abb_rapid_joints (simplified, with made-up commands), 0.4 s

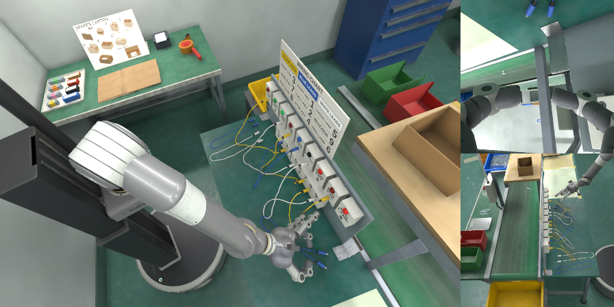R joints 68 39 11 115 -34 -27 -58, 490 -528 943, 64 -42 -65, 63 77 13, 34, tips 0 -30 158, 30 121 160, 0 27 160, -30 125 157. Torso joints 787. Base. Camera 286 -576 1781, 17 53 -83, 87 -48 -13
MoveAbsJ [68.0,38.5,11.2,114.8,-34.1,-26.5,-58.2], v10, fine, tool0;
g_MoveTo 33.7;
Set_thumb [0.0,-29.8,157.9];
Set_index [30.3,121.1,160.2];
Set_middle [0.0,27.1,160.0];
Set_ring [-30.3,124.9,156.8];
Set_torso [787.4];
Set_base [0.0,0.0,0.0];

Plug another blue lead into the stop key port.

MoveAbsJ [51.1,50.1,-1.7,108.8,-4.4,-32.1,-64.8], v300, fine, tool0;
Set_thumb [0.0,-30.3,158.0];
Set_index [30.3,125.2,156.2];
Set_middle [0.0,27.0,159.9];
Set_ring [-30.3,124.7,157.0];
Set_base [0.1,0.0,0.0];
